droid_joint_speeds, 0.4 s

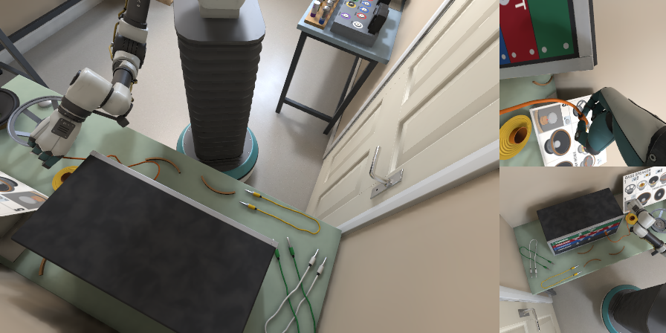R joints 14 24 96 -22 -67 2, 507 -504 1018, 2 -70 -72, 97 -15 18, 2, tips 17 34 107, 18 58 109, 7 45 63, -10 43 56, -22 41 51. Torso joints 427. Base. Camera 892 -109 1632, -44 18 -88, 17 98 12

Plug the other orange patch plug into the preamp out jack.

[-0.29, 0.09, 0.83, 0.53, -0.24, -0.40, 1.00, 0.001, 0.009, -0.007, 0.004, -0.008, -0.009, 0.000, 0.000, 0.000, 0.000, 0.000, 0.000, 0.000, 0.000, 0.000, 0.000, 0.000, 0.000, 0.000]
